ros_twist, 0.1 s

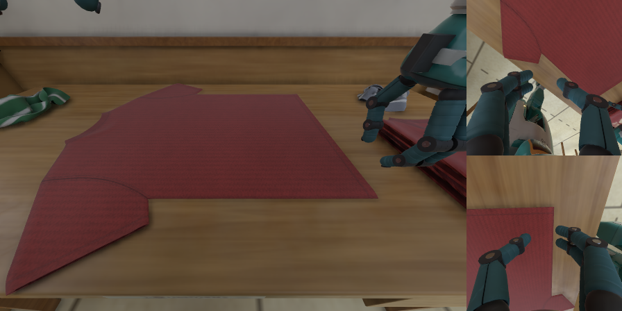R 376 -227 904, 0 0 -100, -100 -3 0, 39, tips 0 -30 146, 12 26 147, -12 26 147. L 353 141 1067, 0 0 -100, 63 -78 1, 38, tips 0 29 146, 12 -26 147, -12 -26 147. Base. Head 0 42. Camera 192 0 1050, 74 0 -67, 0 -100 0

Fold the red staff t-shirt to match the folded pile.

right_twist: {linear: {x: 0.000, y: -0.002, z: -0.027}, angular: {x: 0.00, y: 0.00, z: 0.00}}
right_gripper: {position: 0.033}
right_thumb: {thumb_x: 0.000, thumb_y: 0.021, thumb_z: 0.003}
right_index: {index_x: 0.000, index_y: 0.000, index_z: 0.000}
right_middle: {middle_x: 0.000, middle_y: 0.000, middle_z: 0.000}
left_twist: {linear: {x: -0.062, y: 0.110, z: -0.097}, angular: {x: -0.02, y: 0.02, z: 0.53}}
left_gripper: {position: 0.034}
left_thumb: {thumb_x: 0.000, thumb_y: 0.000, thumb_z: 0.000}
left_index: {index_x: 0.000, index_y: -0.023, index_z: 0.010}
left_middle: {middle_x: 0.000, middle_y: -0.023, middle_z: 0.010}
cmd_vel: {linear: {x: 0.000, y: 0.000}, angular: {z: 0.00}}
head: {pan: 0.00, tilt: 0.00}
